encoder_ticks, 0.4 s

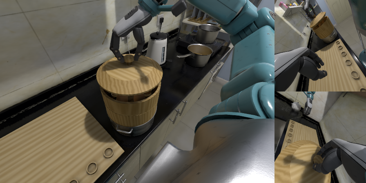R joints 116 81 -78 121 113 -77 -5, 394 -288 342, 0 0 -100, 64 77 0, 28, tips 15 25 124, 22 68 125, 4 68 125. L joints 88 72 -66 124 106 -68 -18, 401 220 250, 0 0 -100, -36 93 0, 19, tips 15 -30 125, 21 -64 126, 4 -64 125. Torso joints 289. Base. Head -46 46. Camera 132 -58 545, 49 -50 -72, -72 -70 0
3371,2968,1160,3422,3330,1172,1987,28,15,25,124,22,68,125,4,68,125,3050,2868,1292,3460,3259,1277,1847,19,15,-30,125,21,-64,126,4,-64,125,289,0,0,2048,1528,2570

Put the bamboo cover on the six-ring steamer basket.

3362,2981,1158,3435,3322,1187,1980,13,16,39,120,21,58,123,4,64,124,3050,2868,1292,3461,3259,1278,1847,19,15,-30,124,21,-63,125,4,-63,126,289,0,0,2048,1529,2570
